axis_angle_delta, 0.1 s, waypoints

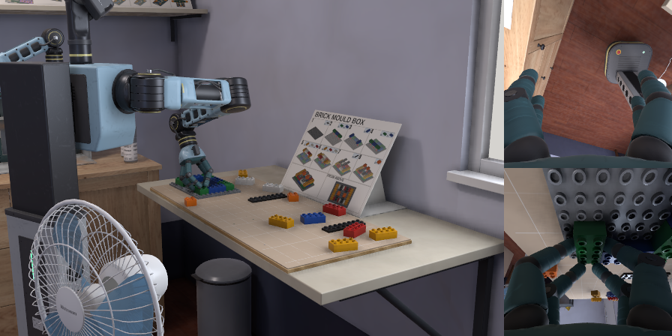R 372 -151 45, -17 -45 -88, 92 -40 3, 25, tips 18 -19 129, 19 22 130, -19 13 132, -19 -11 131. L 283 421 298, 0 0 -100, 0 -100 0, 112, tips 19 66 131, 19 -66 131, -19 -66 131, -19 66 131. Base. Camera -1061 -1314 510, 81 54 -22, 55 -83 -1

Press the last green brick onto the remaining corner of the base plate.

right position: -0.1 0.0 -0.7; rotation: -0.86 0.48 -0.15 3.4; gripper: 1.0; thumb: 0.0 1.2 -0.4; index: 0.0 -2.1 -0.7; middle: 0.0 -2.1 -1.0; ring: 0.0 2.0 -1.0
left position: 0.2 0.0 0.0; rotation: 0.56 0.73 0.39 0.2
base: 0.0 0.0 0.0
